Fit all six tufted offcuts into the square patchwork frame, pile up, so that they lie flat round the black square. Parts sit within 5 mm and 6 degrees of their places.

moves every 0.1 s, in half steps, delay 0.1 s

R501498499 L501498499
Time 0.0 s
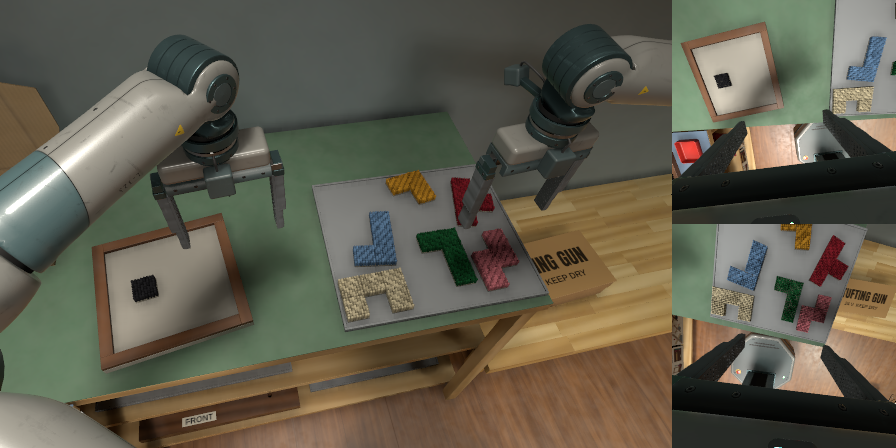C554 R570640358500600500595500530128e652589366 L464639345500600500595500530128e423584271

B503499494
B511496479
B519491461
B525488450
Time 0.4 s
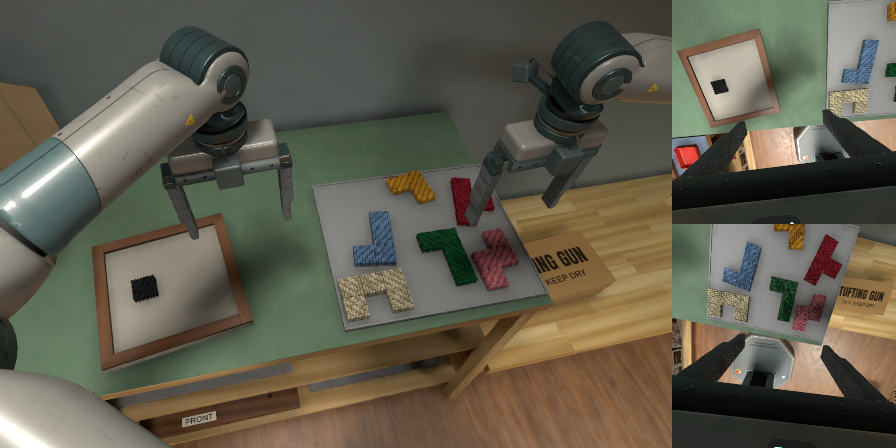C554 R574639360501600500597499526128e656589366 L468639352500600501596499526128e424584277

B525489451
B519492462
B509496480
hold
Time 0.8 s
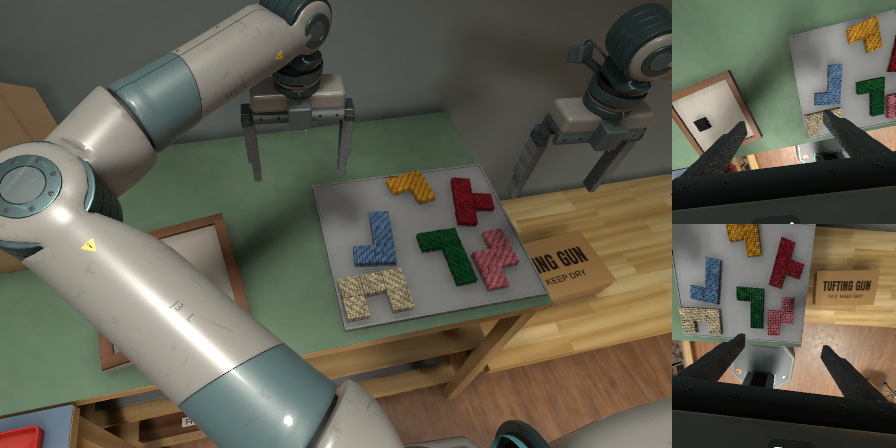C554 R595641372500600499599500513128e676589365 L488640378499600499599501514128e434584309

hold
hold
hold
hold
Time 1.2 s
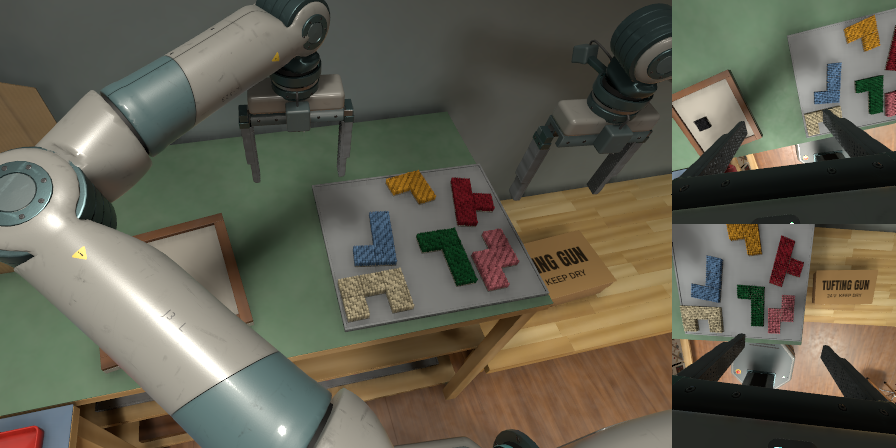C554 R593639370500600500599500513128e677588365 L487639375500600500599500514128e434584310

hold
hold
hold
hold
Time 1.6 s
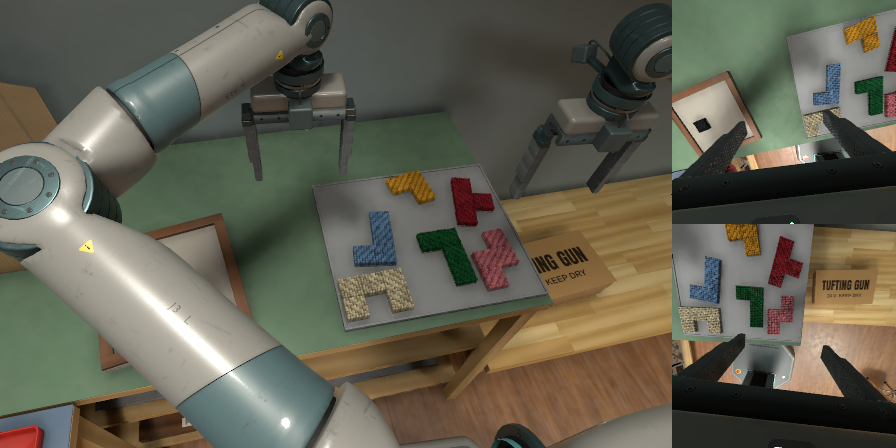C554 R594640371500600500599500513128e677589365 L487639376500600500599500514128e435584310

hold
hold
hold
R510498496 L508504503500500500473
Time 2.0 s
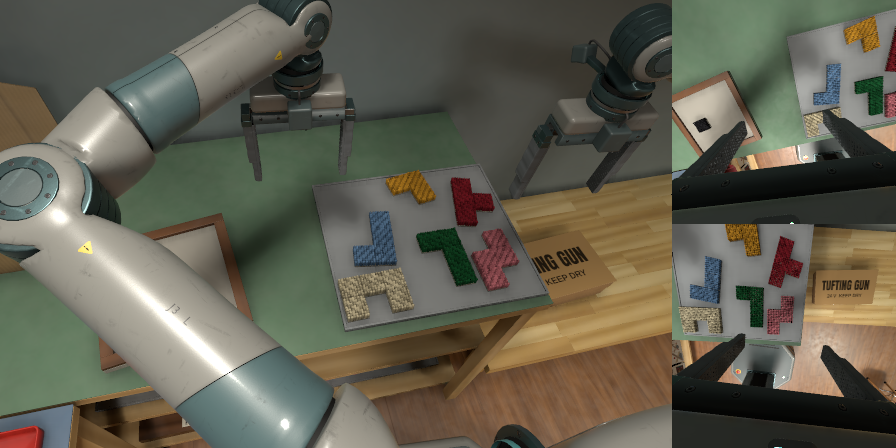C554 R594640371500600500599500513128e677589365 L487639376500600500599500514128e435584310

R522498494 L518512511500498500500
R552498489 L540532529500496500500
R583500482 L563550549500492500500
R610500476 L586570565501490501500
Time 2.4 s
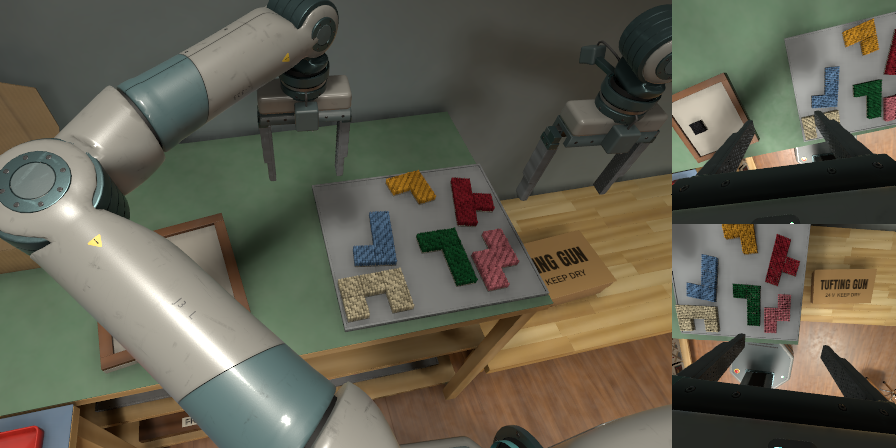C554 R600640369500600500599500513128e683589362 L492644380500600500599500516101e438585315

R626500473 L599580575501488501500
R633498472e620514427 L605586581503488500500e587532594
R635498470500500500500e618514418 L605588583501488499500
R629498470e609514415 L605590583501488499500
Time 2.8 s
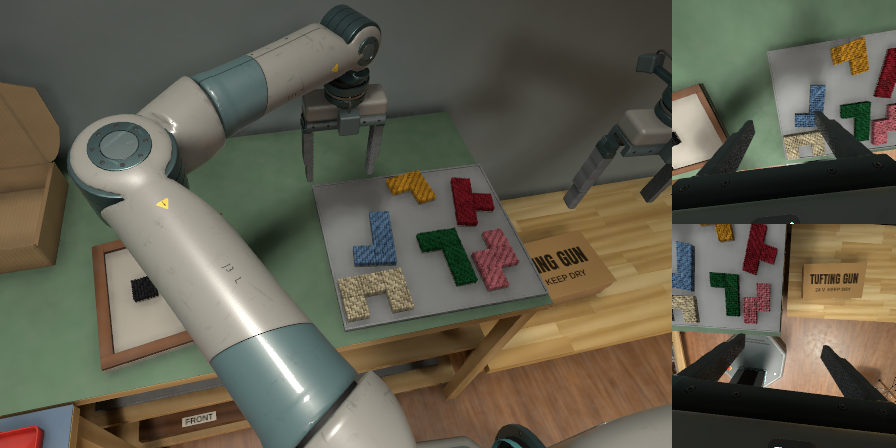C554 R618640366500600500599500513128e698592355 L506656392500600499598501521101e447589327

R615498472 L605590583501488499500
R586498479 L605590583503488500500
R555498486 L603592585503486500500
R526498493 L603592585503486500500
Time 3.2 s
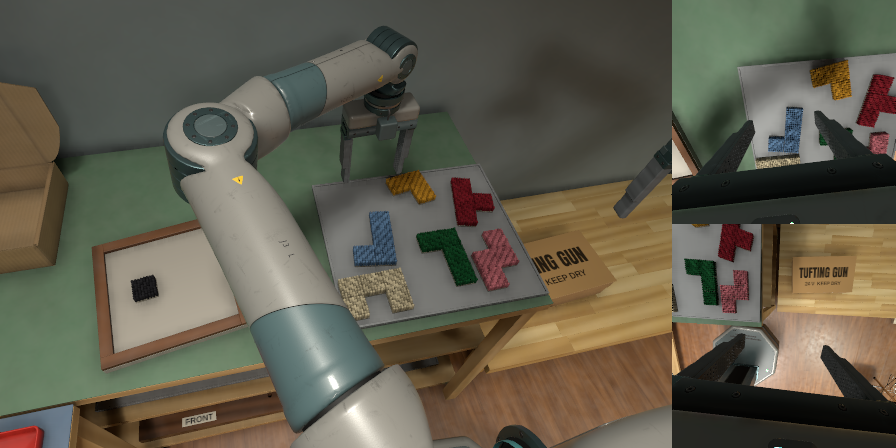C554 R636640362499600500599501513128e715594341 L524671406500600499596500528101e464596341

L602590583503488500500
L596584577503488500500
L588574571503490500500
R499498496 L565556552503492500500
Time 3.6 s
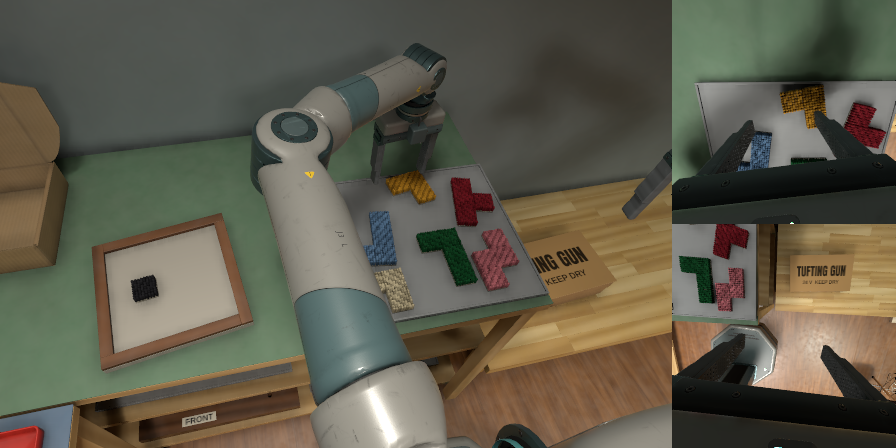C554 R639640362500600500599500513128e717595339 L540686419500600499594501535101e486606352

L541536533
L518516517
hold
hold
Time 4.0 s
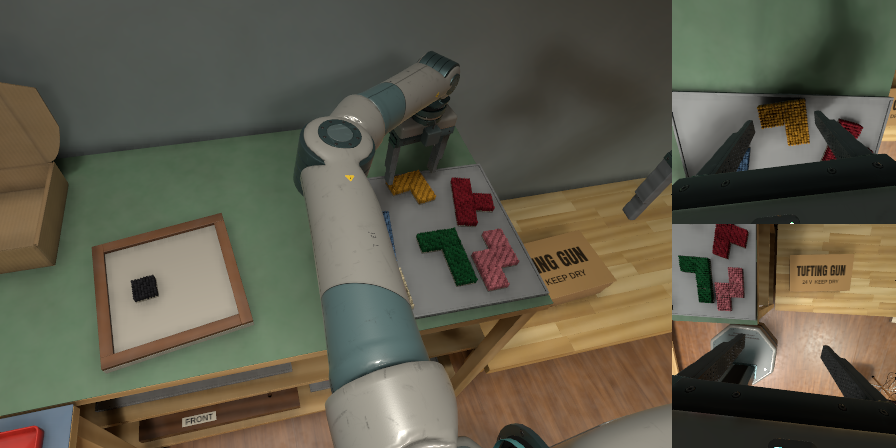C554 R639640362500600500599500513128e717594339 L547692425499600499593501537101e500612355

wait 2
L500498497
hold
R497496497 L499496496
R496496496
hold
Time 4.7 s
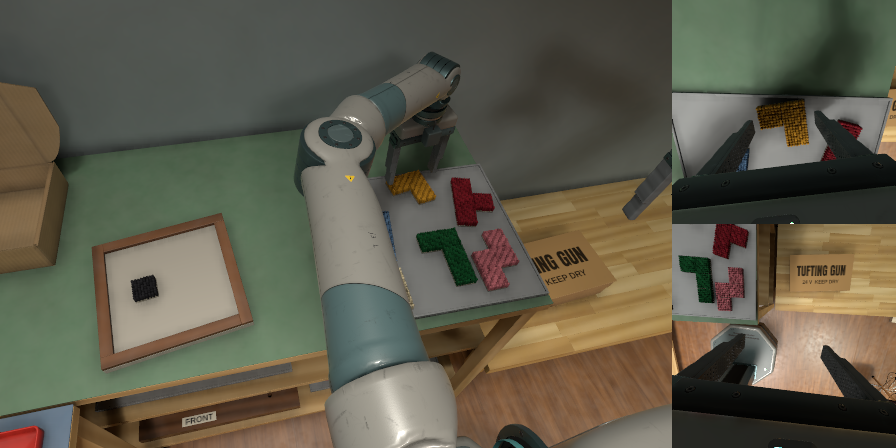C554 R639640362500600500599500513128e717594339 L548692425499600500593501537101e500612355

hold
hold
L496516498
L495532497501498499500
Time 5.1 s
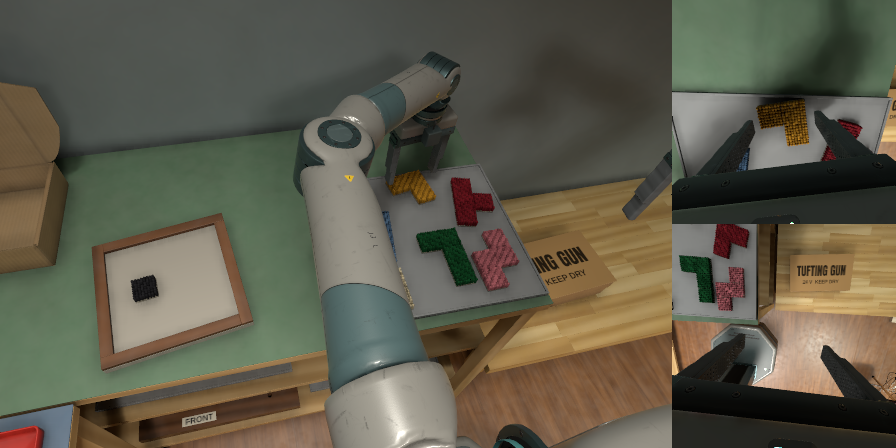C554 R639640362500600500599500513128e717594339 L548692425499600500593501537101e500612355

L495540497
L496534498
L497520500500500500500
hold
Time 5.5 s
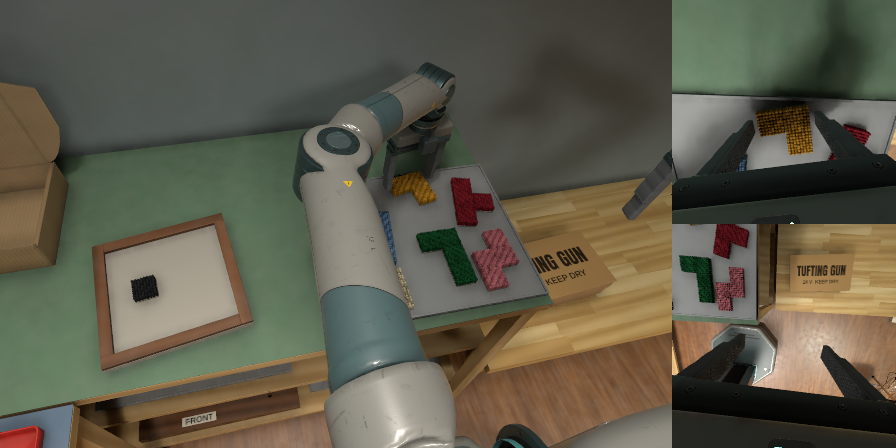C554 R639640362500600500599500513128e717594339 L547698425500600500592500538101e500615355

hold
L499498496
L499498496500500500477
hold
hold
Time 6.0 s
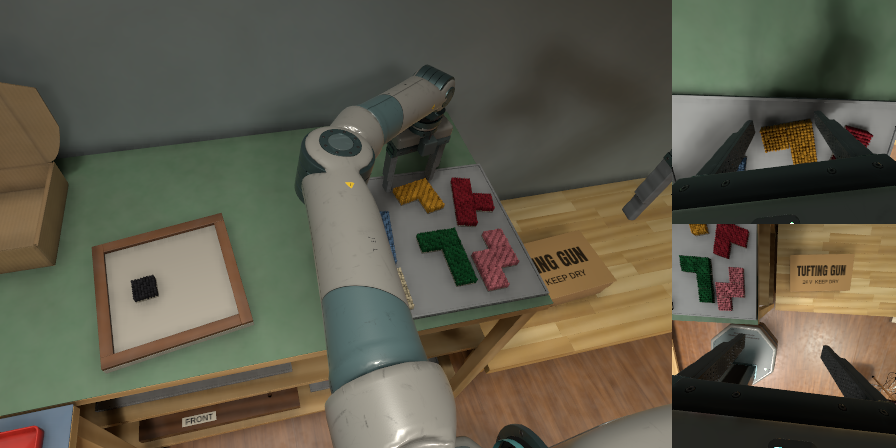C554 R639640362500600500599500513128e717594339 L547699425500600500593500538101e500616355

hold
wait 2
L499480499
L497462497
L495444494501498499500
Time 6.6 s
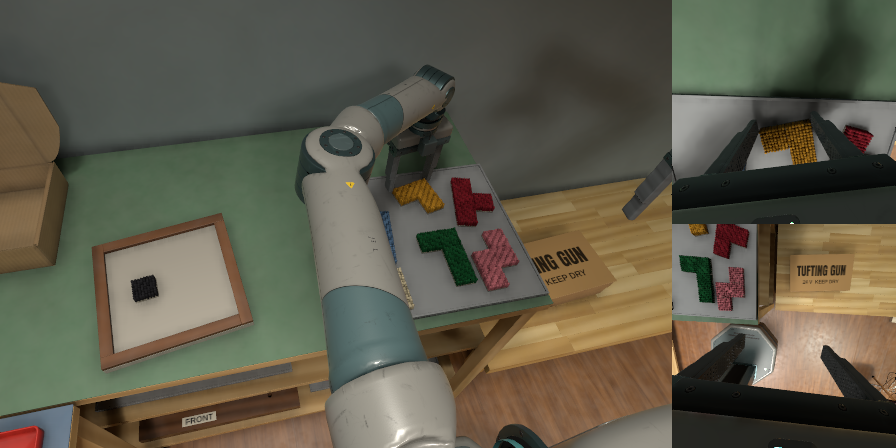C554 R639640362500600500599500513128e717594339 L547699425500600500592500538088e500615355

L488438487500492500500
L463440468500476500500
L435446448500458500500
L404462423499438499500
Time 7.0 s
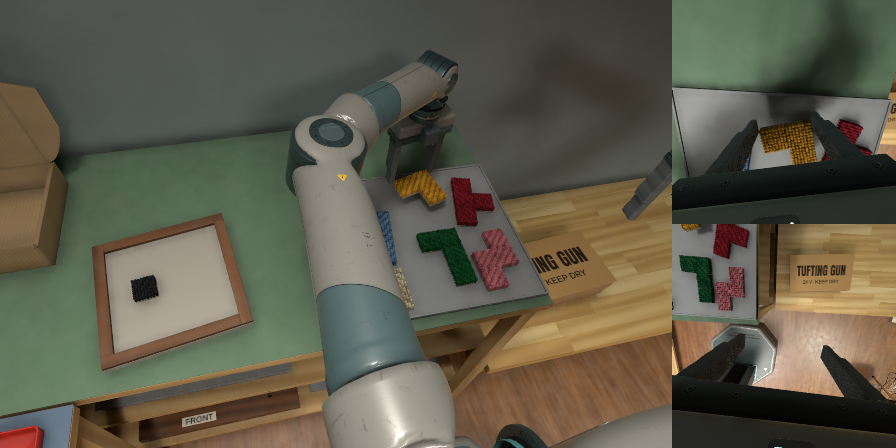C554 R639640362500600500599500513128e717594339 L545689424499600500591500542088e496610355

R497496497 L380476406499422499500
L370490394499412499500e345482429
L366496389499410499500e353482420
L364498388497408500500
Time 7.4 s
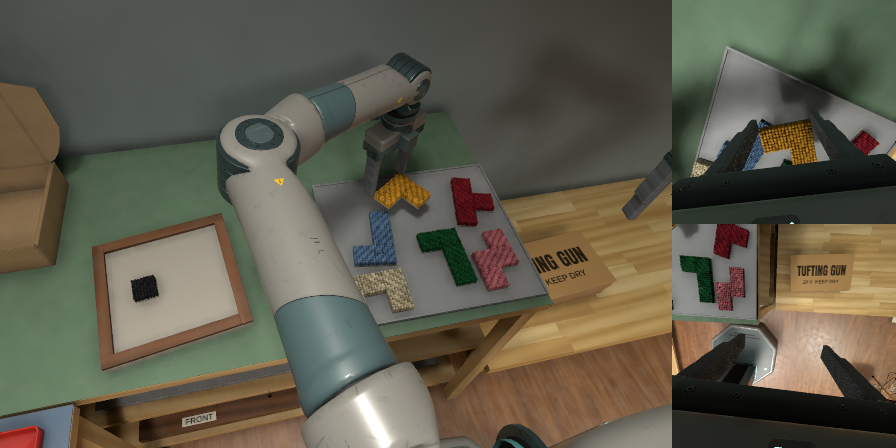C554 R638640362500600500599500513128e717594339 L525684409500600501562499578088e466604343

L363500387496408498500
L363498389497408500500
L363498389499408499500
L364500388499408499500
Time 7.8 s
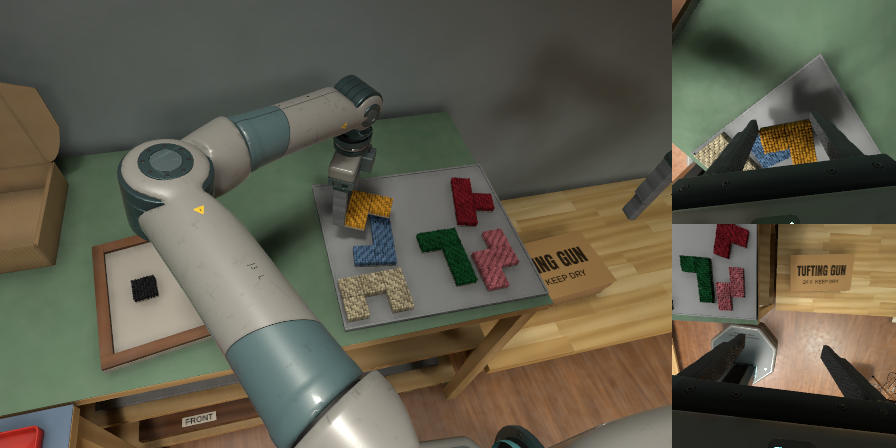C554 R639640362500600500599500513128e717595339 L503684391500600501515499599088e444603325

L364500388499408499500e395496371
L366500389497408500500
L366498389497408500500
L367498391497410500500
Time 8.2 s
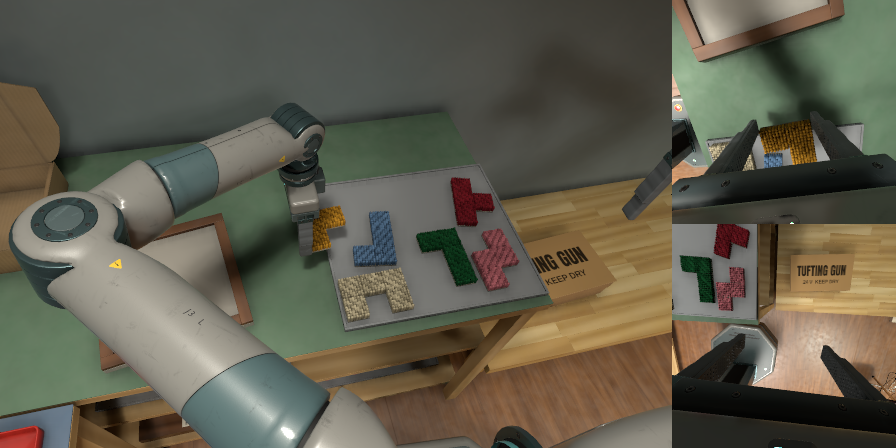C554 R638640362500600500599500513128e717595339 L484685375500600501470499595088e431602309

L366498389499410501500
L367498391499410501500
L367498391499408501500e453506349
L367500391500408500500
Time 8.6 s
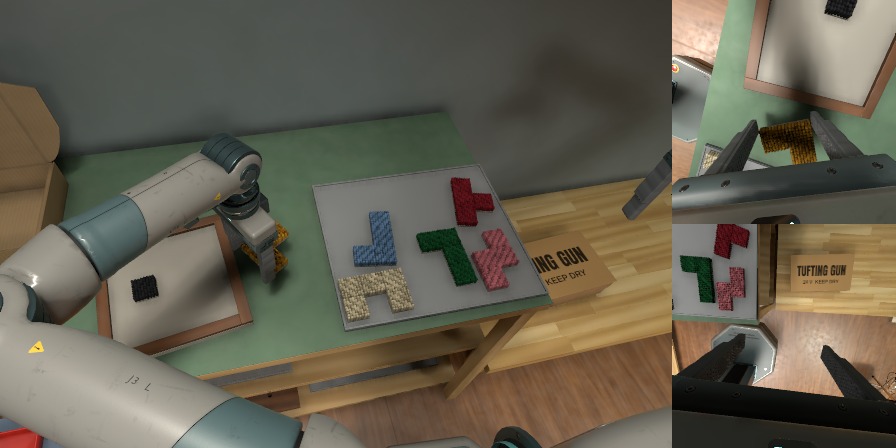C554 R638640362500600500599500513128e717595339 L461685357500600500426500568088e419604284

L367502391500410500500
L367508391499410501500
L368510392499410501500
L375516397499414501500
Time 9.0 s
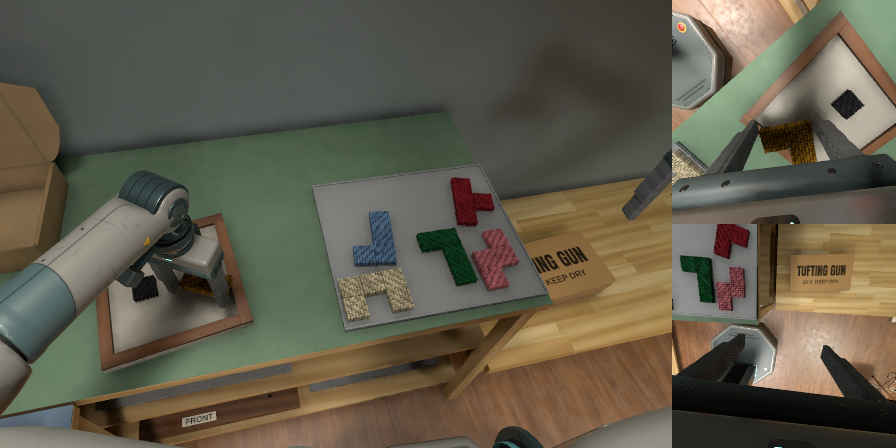C554 R638640361500600500599500513128e717594339 L437685337501600500401501515088e413607253

L387518408499424501500
L416516430499442501500
L446512455500462503500
L473506476
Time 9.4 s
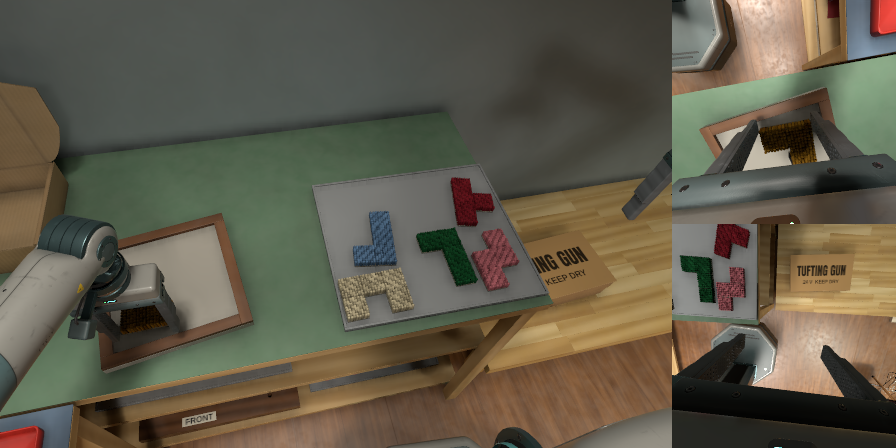C554 R638640361500600500599500513128e717594339 L420688324501600500403501477088e414609240

hold
L497498497500498500500
L501496499
hold
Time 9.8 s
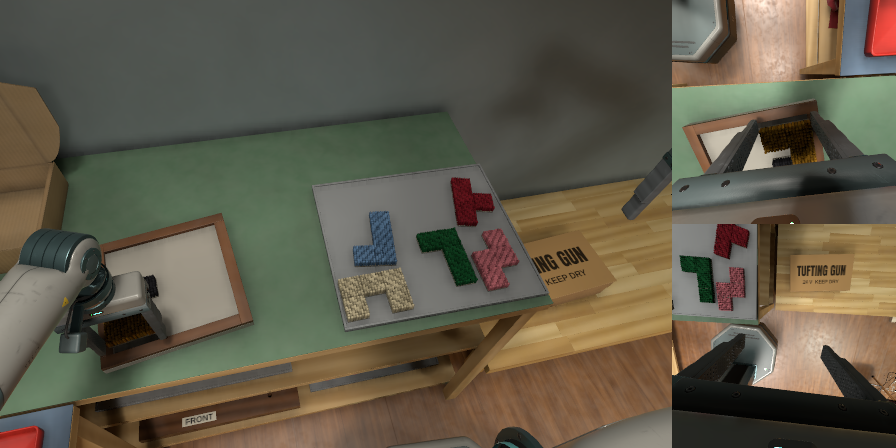C554 R638640362500600500599500513128e717594339 L417689321500600500405500469088e414609237

hold
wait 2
L504496502
hold
hold
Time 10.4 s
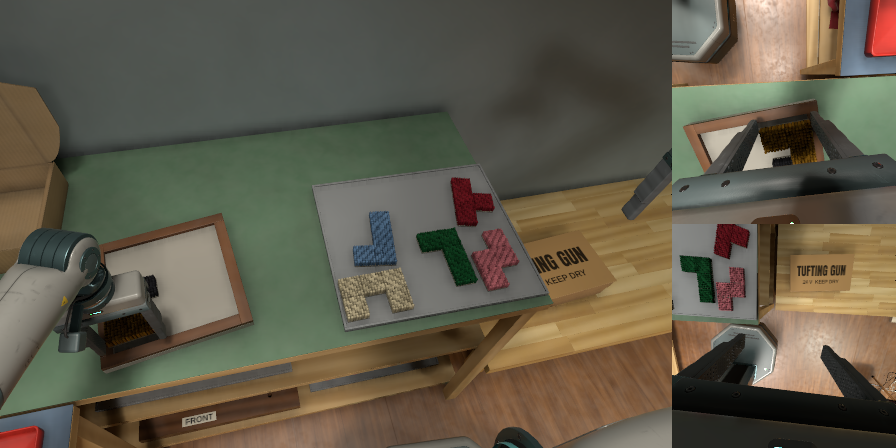C554 R638640362500600500599500513128e717594339 L417689321500600500405500469088e414609237

hold
hold
L503508497
L502518496
L502528496
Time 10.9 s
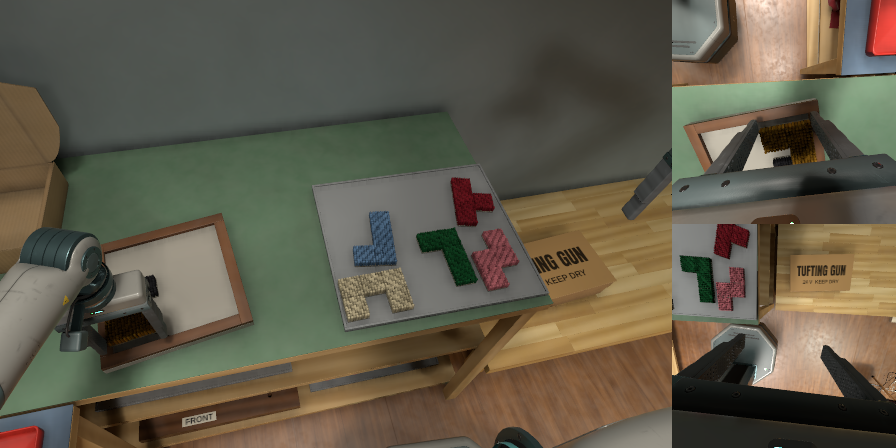C554 R638640362500600500599500513128e717594339 L417690321500600500405500469088e414609237

L500530497
L501530499
L501526499
hold
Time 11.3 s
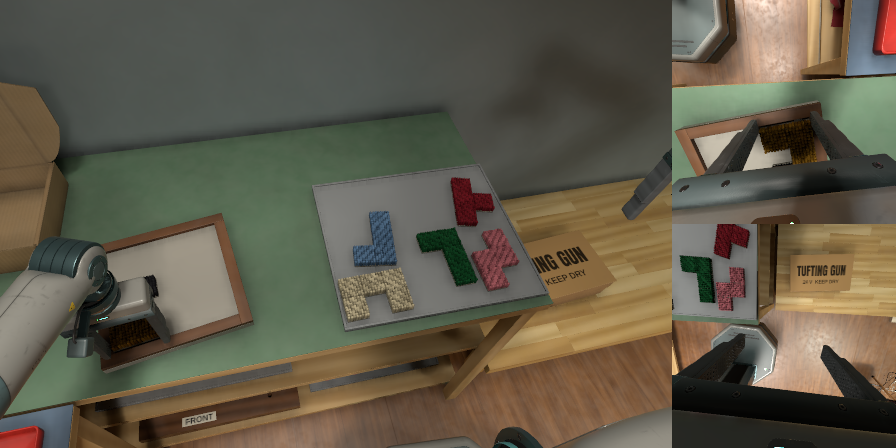C554 R638640362500600500599500513128e717594339 L417695321500600500405500469088e414609238

L500508497
hold
L501498499
hold
hold
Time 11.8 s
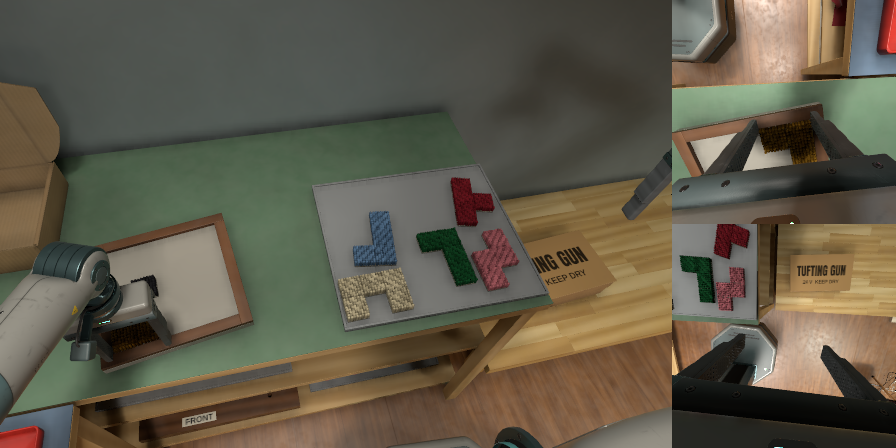C554 R638640362500600500599500513128e717594339 L417697321500600500405500469088e414609238

L501498499500500500510
L501498499500500500506
hold
hold
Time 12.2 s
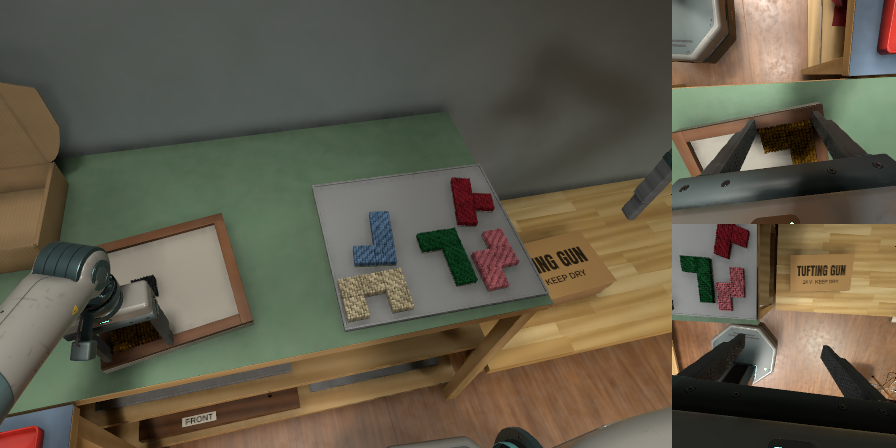C554 R638640362500600500599500513128e717594339 L417697321500600500405500469094e414609238

L501490499
L501480499
L506466500
L515458505
L539456519500502500500
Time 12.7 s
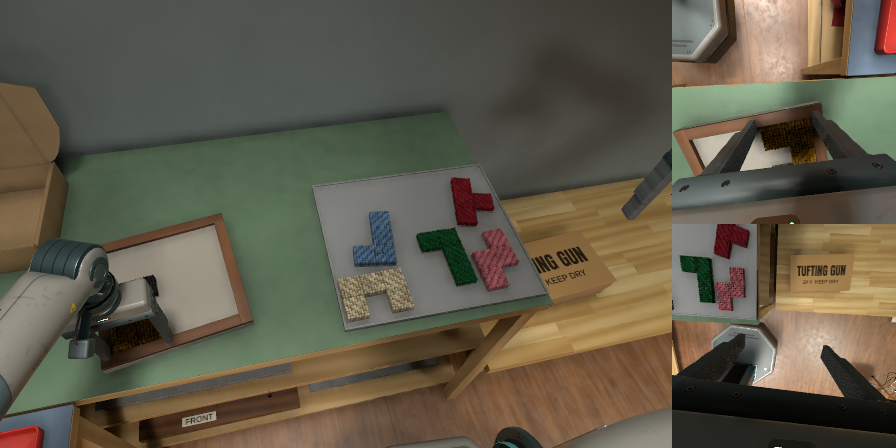C554 R638640362500600500599500513128e717594339 L417695321500600500405500469094e414609238

L572460535500504500500
L603468552500508500507
L627478566500508500500
Re500500500 L641488573500508500500e499486616
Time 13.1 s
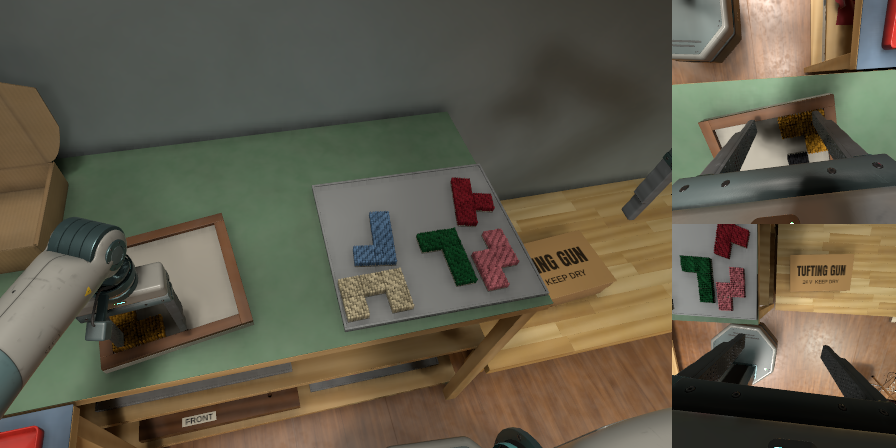C554 R638640361500600500599500513128e717594339 L426688326500600500405500470096e413608243

L646494576500508500500
L647496577500510500500
L647496577501510499500
L649498576501508499500e534486652
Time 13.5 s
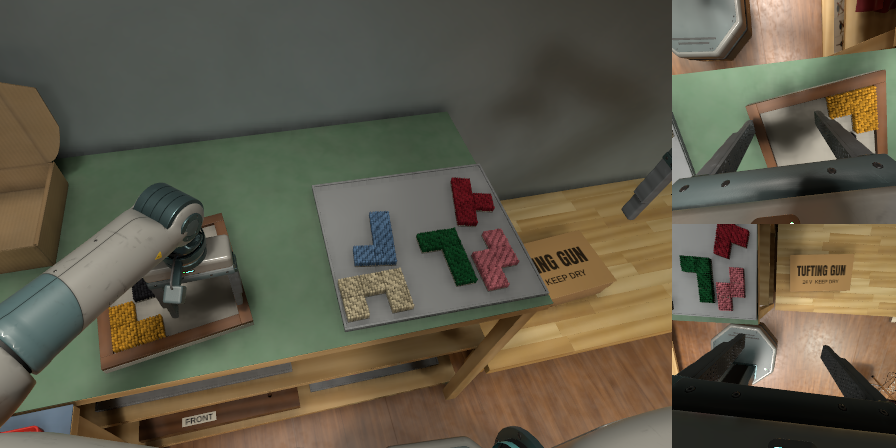C554 R638640362500600500599500513128e717594339 L449687339499600500403499475101e414606263

L648498574501508499500
L648498574500508500500
L646498576500510500500
L647498577500510497500e578494653
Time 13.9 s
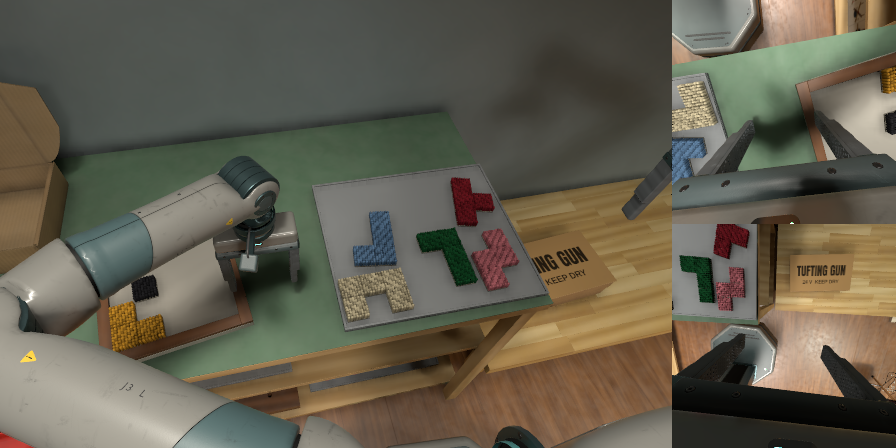C554 R638640362500600500599500513128e717594339 L476687354499600500402499480101e423604294

Re500500500 L647498577500510497500e584492648
L647496577501508499500
L649496576501508499500
L648500574501508499500
